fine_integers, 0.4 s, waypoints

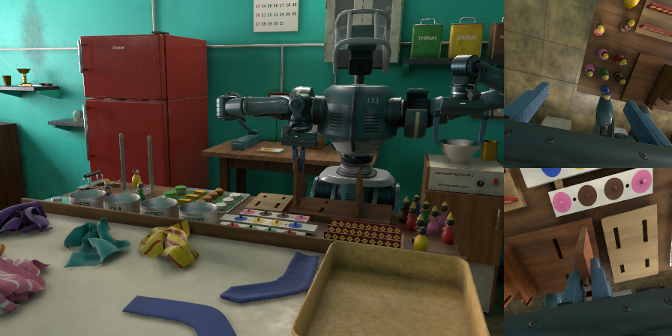R 379 -143 163, 0 0 -100, -1 -100 0, 10. L 355 324 280, 1 0 -100, 0 -100 0, 110. Base. Camera 1738 170 475, -92 -32 -22, -33 94 1
37853,-14339,16311,31394,-115,-21,968,35550,32433,28001,31387,43,97,11000,0,0,0

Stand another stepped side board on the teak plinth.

37542,-10037,17531,31382,-111,-29,0,35533,32446,28002,31385,42,103,11000,-13,-16,-5
